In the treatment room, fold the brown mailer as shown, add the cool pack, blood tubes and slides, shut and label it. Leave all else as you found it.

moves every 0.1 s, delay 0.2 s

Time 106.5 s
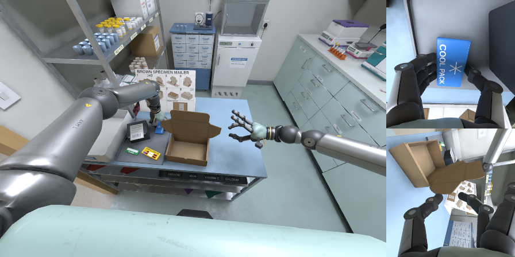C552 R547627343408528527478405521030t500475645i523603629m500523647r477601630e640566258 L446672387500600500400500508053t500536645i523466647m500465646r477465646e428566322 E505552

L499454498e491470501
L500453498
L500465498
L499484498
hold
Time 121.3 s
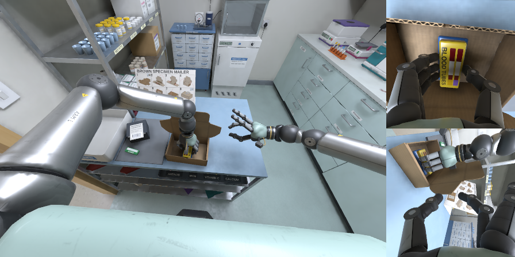C552 R547626343408528527478405521030t500475645i523603629m500523647r477603629e640565258 L494666340500600500401500514045t500532645i523469646m500470647r477470647e432556323 E505552

L481459495500501500500t500512500i500488500m500488500r500488500e478472496
L462474496500502500500t500512500i500488500m500488500r500488500
L446491498499503500500t500513500i500488500m500488500r500488500
L438501498499503500500t500513500i500488500m500488500r500488500
L438501499500503500500t500513500i500488500m500488500r500488500
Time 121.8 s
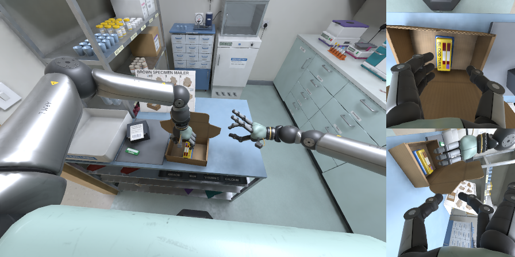C552 R547628343408528528478405521030t500475645i523603629m500523647r477603629e639566258 L486649339500600501401500515068t500543645i523457647m500457647r477457647e420546321 E505552

L438501498500503500500t500512500i500489500m500489500r500489500e454496476
L439501498499503500500e457495474
L439501498499503500500
L439501499500503500500
L439503498500504501500
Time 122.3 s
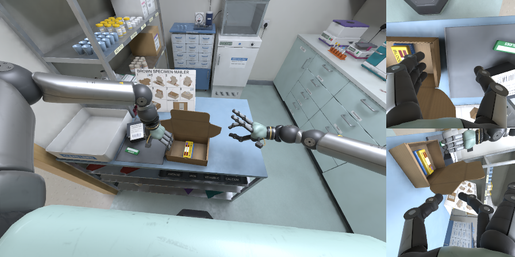C552 R547627343408528527478405521030t500475645i523603629m500523647r477603629e640565258 L453648339500600500402500521101t500560645i523441647m500441647r477441647e393543309 E505552

L438502499500504501500
L439501499500503500500e473501469
L444501499500503500500e478500472
L466500498
L489499499
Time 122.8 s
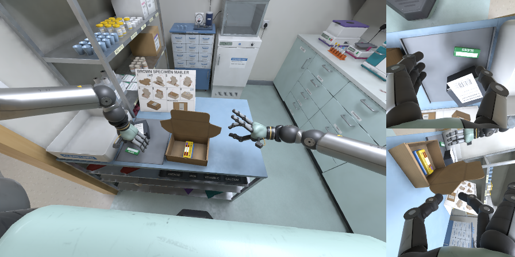C552 R548627343408528527478405521030t500475645i523603629m500523647r477603629e640565258 L423650339500600500404500527104t500562645i523440647m500440647r477440647e374544291 E505552

hold
hold
hold
hold
L500499498
